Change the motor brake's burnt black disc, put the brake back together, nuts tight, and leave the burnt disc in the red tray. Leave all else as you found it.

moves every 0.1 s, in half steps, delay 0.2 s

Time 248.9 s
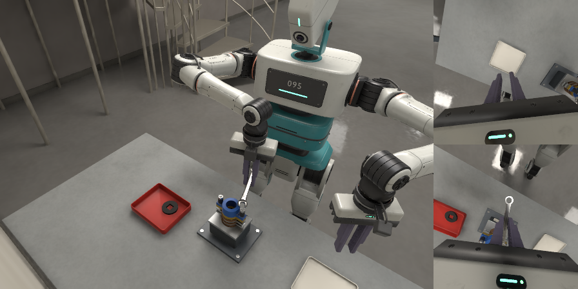C539 R529670403500600500594500467012e478598458 L581663342500600500400500509022e648604375

R500500487
R500500487
R500500487
hold
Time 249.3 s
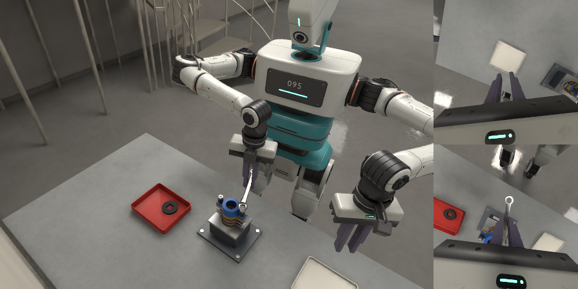C539 R528670401501600500595500467012e478599457 L581663342500600500400500509022e648604375

R501500497
hold
hold
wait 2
R502498499
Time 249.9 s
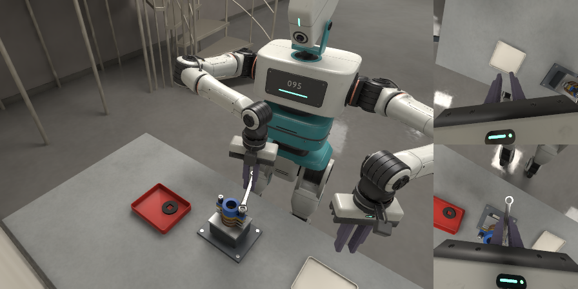C539 R528670399500600500594500467012e479599456 L581663342500600500400500509022e648604375

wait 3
R506500498498504501500
R509500497498510501500
R513498496500512500500
R513498496500512500500
R513498496499512498500
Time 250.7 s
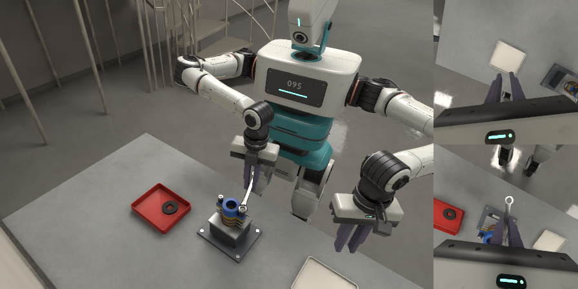C539 R529670399500600499593500463012e480599456 L581663342500600500400500509022e648604375

R513498494499512498500
R513500494499514498500
R513500494499514498500
R513500494499512498500
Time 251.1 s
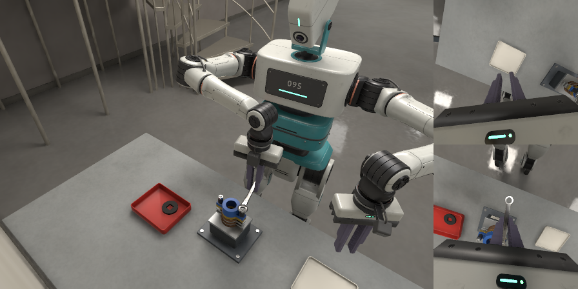C539 R531670398500600500589500454012e482598454 L581663342500600500400500509022e648604375

R513500494499512498500
R513500494499514498500
R512500492499514498500
R512500492499514498500
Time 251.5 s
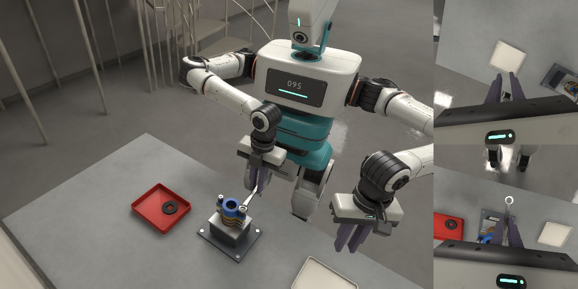C539 R534670397500600500583500445012e484598453 L581663342500600500400500509022e648604375

R512500492499512498500
R512500492499512498500
R512500492499514498500
R513498489499516498500
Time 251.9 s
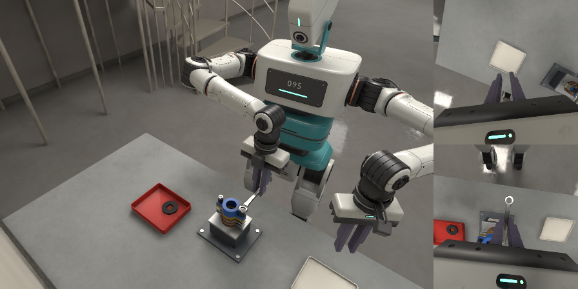C539 R536670395500600500577500436012e486598451 L581663342500600500400500509022e648604375

R516498486497520497500
R520498483497522497500
R502500499500496500500
hold
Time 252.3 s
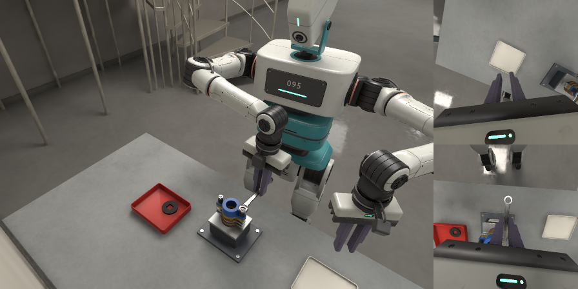C539 R536670395498600501573502431013e488598450 L581663343500600500400500509022e648604375

hold
hold
hold
hold
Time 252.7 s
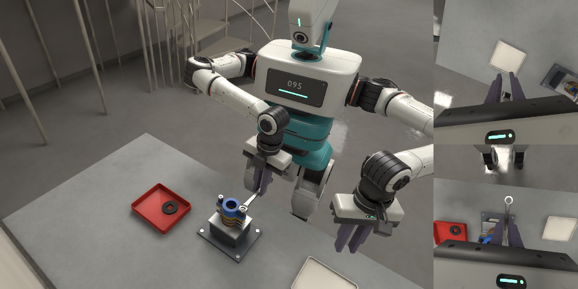C539 R536670395497600502575504434012e488597450 L581663342500600500400500509022e648604375

R498500501499496498500
R494500508499488498500
R499500522
R508500535500496500500
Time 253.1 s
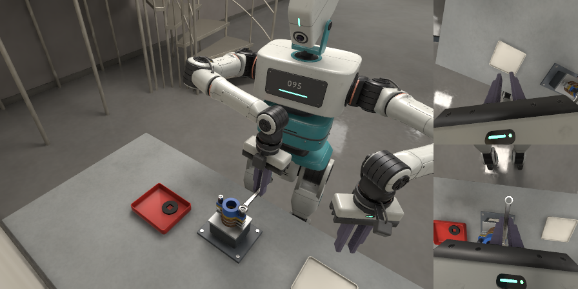C539 R536670395498600501577503436012e488598450 L581663342500600500400500509022e648604375

R508498542500498500500
R498500545500494500500
R471500552502486499500
R442500559502476499500
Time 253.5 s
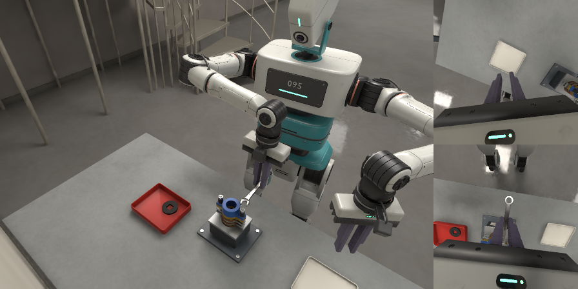C539 R537670403498600500580502440012e484597453 L581663342500600500400500509022e648604375

R425498559502472499500
R421498554501472502500
R428500530501476502500
R437500508503480501500
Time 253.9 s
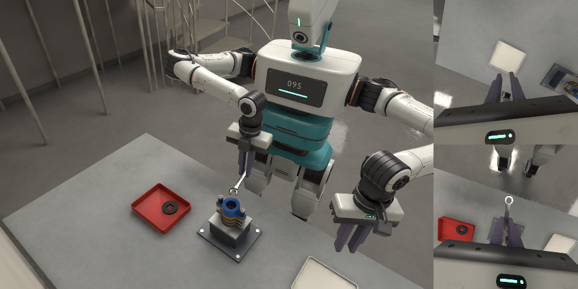C539 R524670415498600500589502455012e472597464 L581663342500600500400500509022e648604375

R461500498503488501500
hold
hold
hold
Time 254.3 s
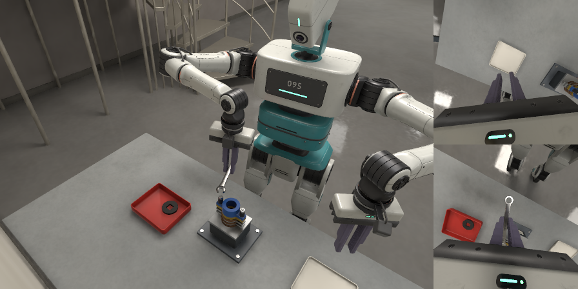C539 R513670417498600501594502466012e465599473 L581663342500600500400500509022e648604375

hold
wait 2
R499500496
R499500492
R501500489
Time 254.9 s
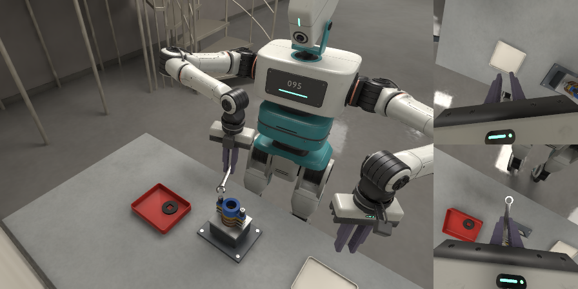C539 R513670417497600501594503466012e465599473 L581663342500600500400500509022e648604375

R503500489
R501500489
R500500487
R500500487
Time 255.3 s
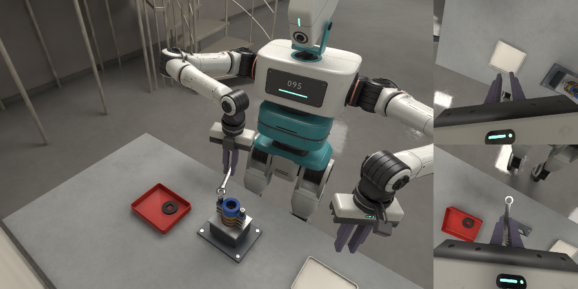C539 R513670416497600501594503466012e466599472 L581663342500600500400500509022e648604375

R498498488
R499498490
R499500490
R499500492
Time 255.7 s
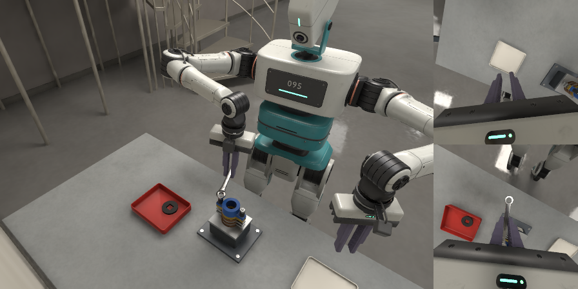C539 R513670413497600501594503466012e467599470 L581663342500600500400500509022e648604375

hold
hold
hold
hold
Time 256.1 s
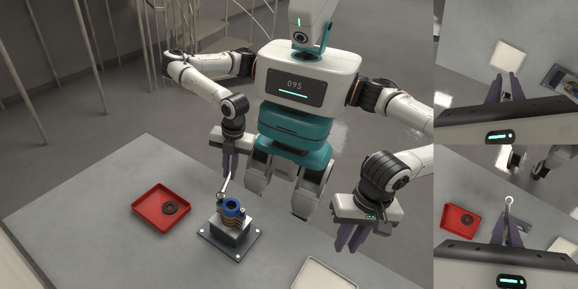C539 R513670411498600501594503466012e467599469 L581663342500600500400500509022e648604375

hold
R498500501
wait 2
R500500500500502500500
R504500499500506500500
R508500497500512500500
R509498495500514500500
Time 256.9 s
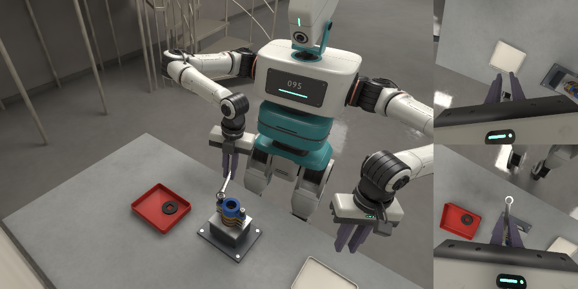C539 R513670411498600500594502466012e467599469 L581663342500600500400500509022e648604375

R509498495500516500500
R509500495500516500500
R508500493500516500500
R510500492500516500500
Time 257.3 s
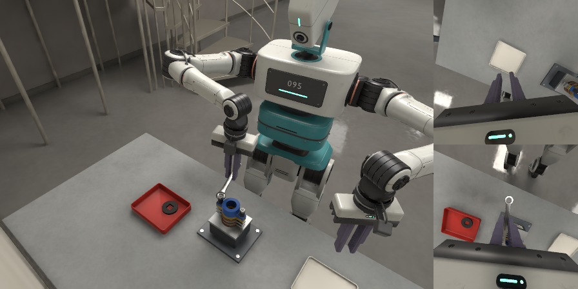C539 R515670410498600501590503457012e469599468 L581663342500600500400500509022e648604375

R510500492500516500500
R508500493498516501500
R508500493498516501500
R508500493500516500500
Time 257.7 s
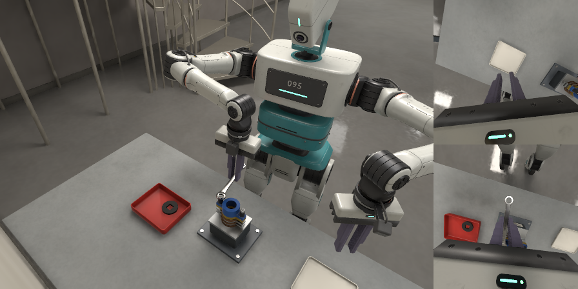C539 R517670409497600501585503448012e470598466 L581663342500600500400500509022e648604375

R508498491500516500500
R508500491500516500500
R508500491498516501500
R508500491498516501500
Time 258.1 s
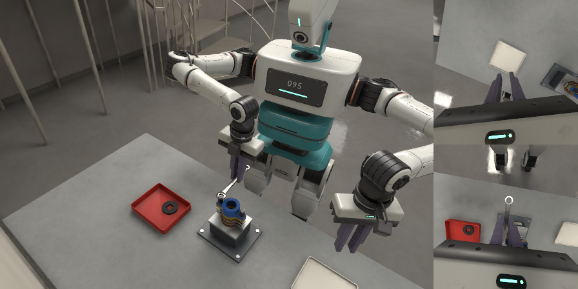C539 R519670408498600502579503439012e472598464 L581663342500600500400500509022e648604375

R508500491500516500500
R508500491500516500500
R508500491498514501500
R507500489498514501500e510492492
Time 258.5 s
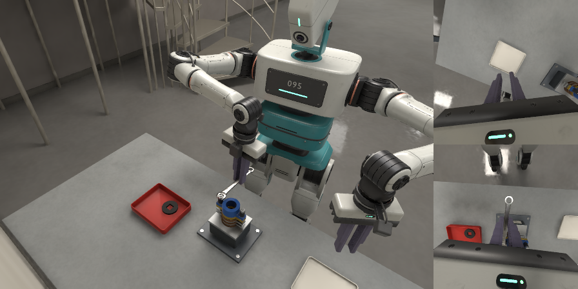C539 R521670406498600502572503430012e474598462 L581663342500600500400500509022e648604375

R507500489500516500500e509490495
R507500489500516500500
R508500487497518499500
R511498484497522499500
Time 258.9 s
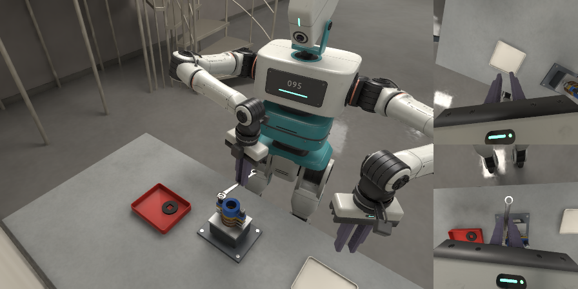C539 R523670405498600502565503424012e476597460 L581663343500600500400500509022e648604375

R515498480497522497500
R501500497500494500500
R502500499497488499500
hold
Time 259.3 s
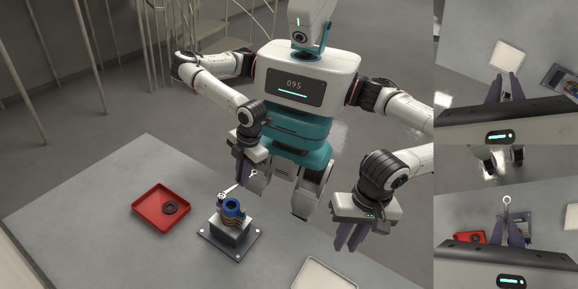C539 R523670405496600505558506419014e478596459 L581663343500600500400500509022e648604375

hold
hold
hold
R499500504499496498500
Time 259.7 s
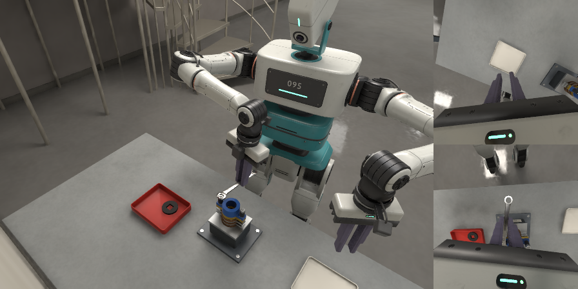C539 R523670405496600504564505423012e477596459 L581663342500600500400500509022e648604375

R496498514499488498500
R504496526500490500500
R511488534500496500500
R497474537500492500500
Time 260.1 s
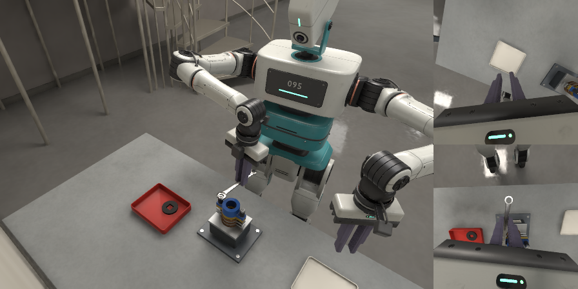C539 R522670406497600503568504426012e475597461 L581663342500600500400500509022e648604375

R472464537502484499500
R432474537502468499500
R400492542500456500500
R387504546500450500500
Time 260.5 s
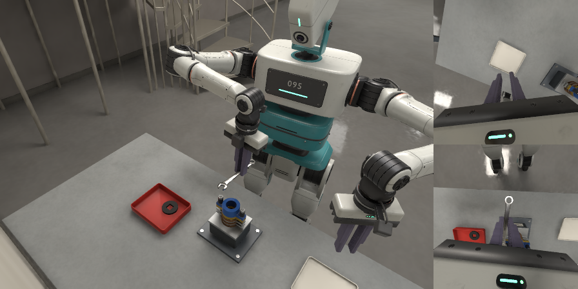C539 R521665413496600502573504432012e471594466 L581663342500600500400500509022e648604375

R385508547500450500500
R390516543501452502500
R394524542501452502500e468526582
R396532541503452501500e476522580
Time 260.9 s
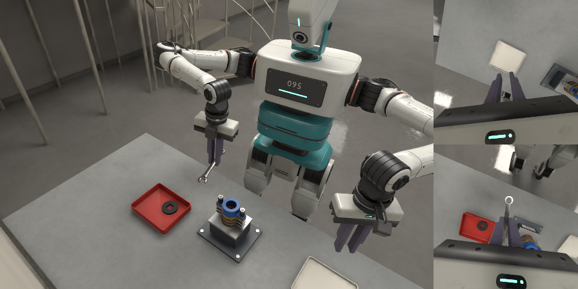C539 R497665423497600500592503461012e459599486 L581663342500600500400500509022e648604375

R397534539500452500500
R399536538500452500500
R398536540501452502500
R398536540501454502500
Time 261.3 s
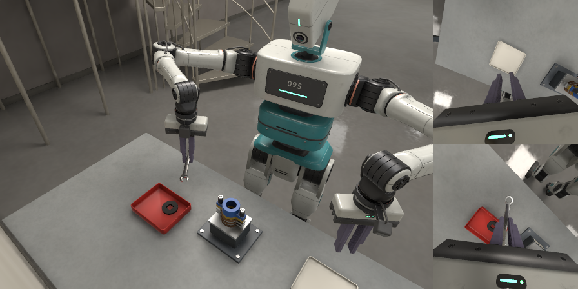C539 R475671432497600499600503496012e453604503 L581663342500600500400500509022e648604375

R399536540500454500500
R399536540500452500500
R398536540501452502500
R398536540501452502500e502508525
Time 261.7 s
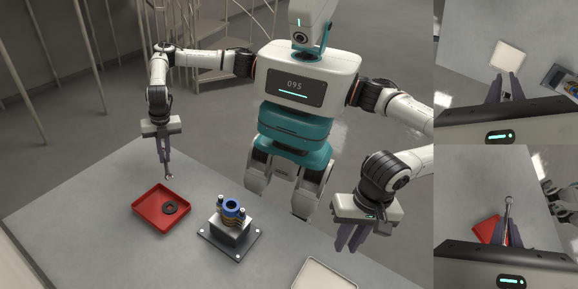C539 R452680440498600499595502531012e451610516 L581663342500600500400500509022e648604375

R398536540501452502500e501506516
R399536540501452502500e501508508
R405542538500456500500
R431554527500468500500
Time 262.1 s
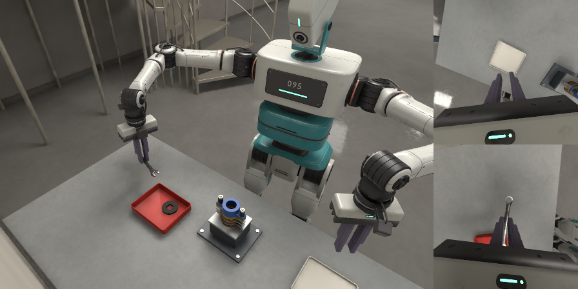C539 R430688449499600498578502563012e452613522 L581663342500600500400500509022e648604375

R463568515501482502500
R484562503499492504500
R496546499
R502532499
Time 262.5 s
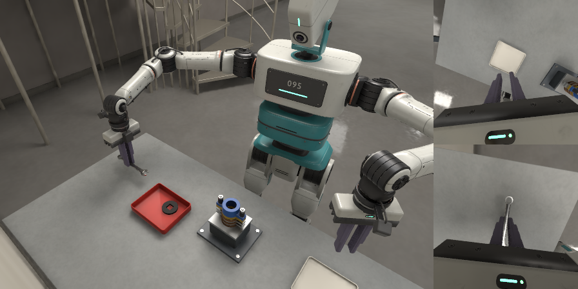C539 R415700455500600499561501579012e451617520 L581663342500600500400500509022e648604375

R502524499
hold
R502502499
hold
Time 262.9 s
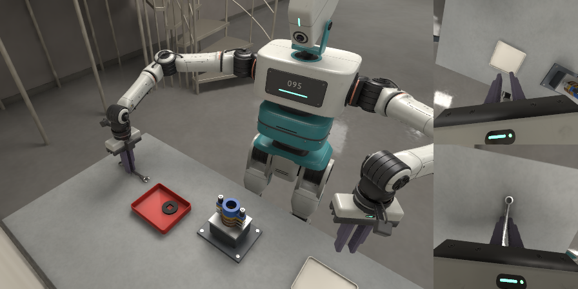C539 R414708455498600498560503580012e451619519 L581663342500600500400500509022e648604375

R500500500
R500500500501498497523
hold
R500500500500500500500
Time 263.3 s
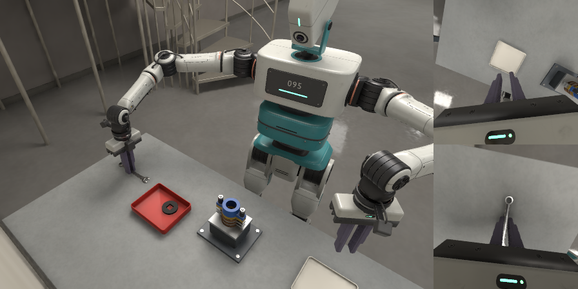C539 R414708455499600498560503580012e451619519 L581663342500600500400500509022e648604375

hold
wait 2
R500498500 L500500500500500500540
R500480500 L500500500500500500540
R500458500 L500500500500500500540
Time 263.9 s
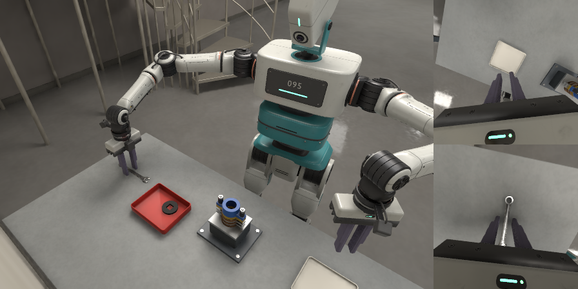C539 R414708455499600498559502580035e451620519 L581663342500600500400500509022e648604375

R504438505 L500500500500500500540
R509426514500500500540 L500500500500500500540
R518422528500500500540 L500500500500500500532
R526422540500500500540
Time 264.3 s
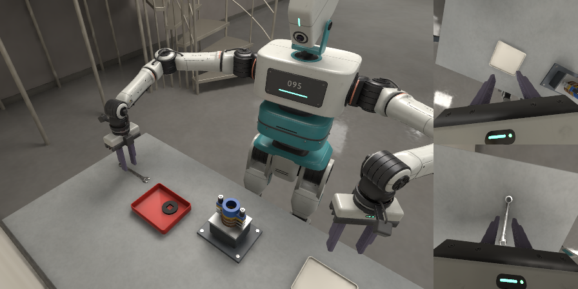C539 R415700456499600498559502580035e452617521 L581663342500600500400500509068e648604375

R530430547502500499540
R530440547501500497540
R526454540501500497523
R518468530
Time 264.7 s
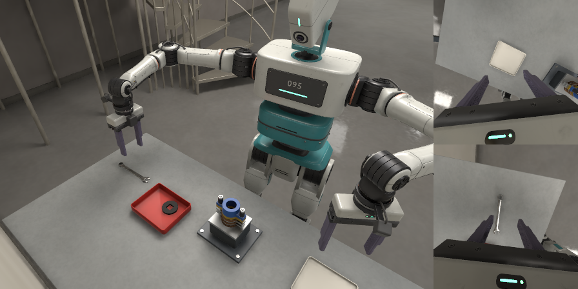C539 R419683463498600498559503580077e454614533 L581663342500600500400500509100e648604375

R509484516
hold
hold
hold
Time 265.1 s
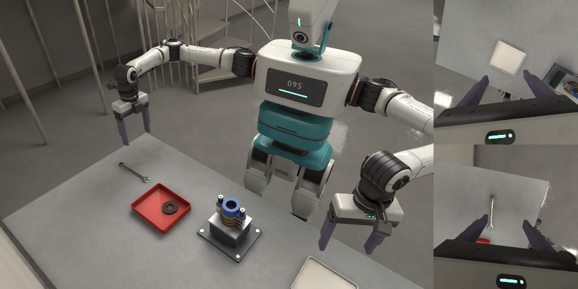C539 R423676470499600498560502580100e456614540 L581663342500600500400500509100e648604375

hold
hold
hold
hold
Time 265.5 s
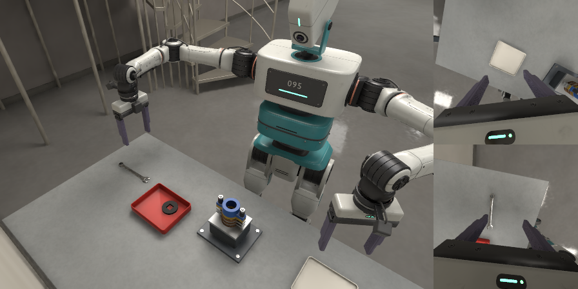C539 R423676470499600498559502580100e456614539 L581663342500600500400500509100e648604375

hold
hold
hold
hold
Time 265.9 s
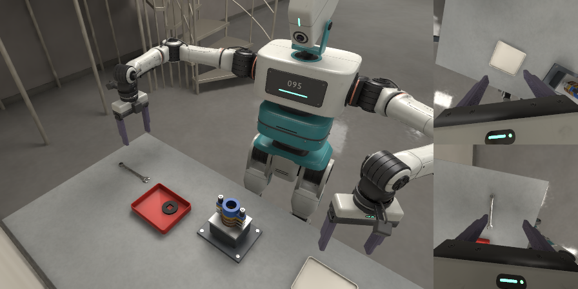C539 R423676470499600498559502580100e456614539 L581663342500600500400500509100e648604375

hold
hold
hold
hold
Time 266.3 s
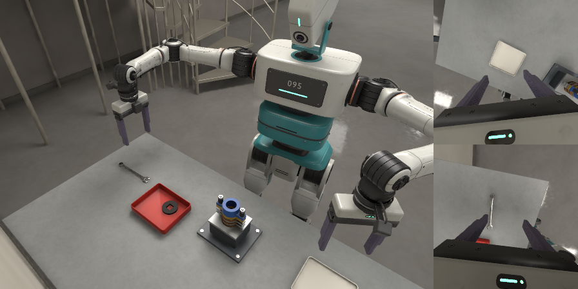C539 R423676470499600498559502580100e456614539 L581663342500600500400500509100e648604375

done
